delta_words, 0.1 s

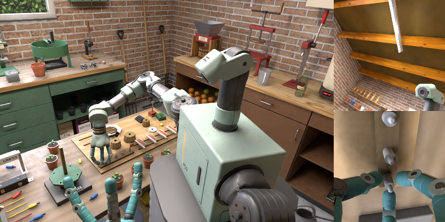R -271 771 889, 4 98 -17, 20 -18 -96, 20, tips 0 -18 146, 16 9 146, -16 9 146. L -98 338 340, -20 -82 53, 29 -57 -77, 142, tips 0 82 147, 71 -41 147, -71 -41 147. Base. Camera 813, 2 48 88, 100 -5 0

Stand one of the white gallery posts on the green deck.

R down 2 tipaway 0 open 3t500499500i501501500m499501500 L right 0 B500500500
